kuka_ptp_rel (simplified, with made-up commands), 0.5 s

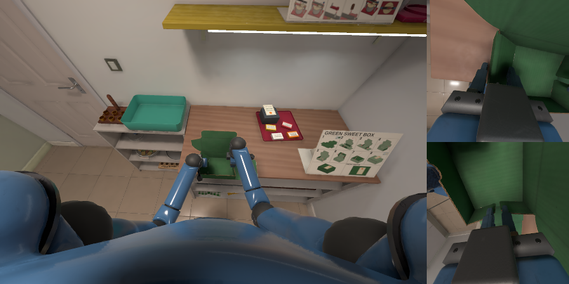R joints -17 10 91 0 -100 -73, 478 -95 931, 1 -1 -100, 100 0 1, 20. L joints -18 -4 100 -2 -73 19, 478 97 913, 38 -8 -92, -1 -100 9, 45. Torso joints 821. Base. Camera 97 4 1735, 55 3 -83, 5 -100 0

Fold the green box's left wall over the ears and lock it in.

R: GRIP(21.7)
L: PTP_REL {A1 -3.58, A2 -4.93, A3 -2.38, A4 -12.90, A5 18.81, A6 8.38}
L: GRIP(44.8)
